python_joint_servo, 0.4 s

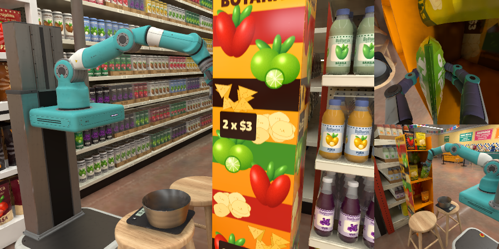R joints -12 61 42 -23 48 3, 719 112 909, 59 1 -81, 81 2 59, 43, tips 0 -37 122, 10 20 123, -10 20 123. Torso joints 496. Camera 1068 -825 1020, -47 86 -20, 88 48 -1
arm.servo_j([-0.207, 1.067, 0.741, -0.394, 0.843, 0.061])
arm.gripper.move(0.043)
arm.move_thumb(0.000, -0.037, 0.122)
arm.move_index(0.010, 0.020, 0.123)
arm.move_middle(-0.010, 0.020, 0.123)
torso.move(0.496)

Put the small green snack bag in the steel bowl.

arm.servo_j([-0.207, 1.040, 0.772, -0.394, 0.836, 0.065])
arm.gripper.move(0.023)
arm.move_thumb(0.000, -0.025, 0.120)
arm.move_index(0.010, 0.010, 0.120)
arm.move_middle(-0.010, 0.009, 0.120)
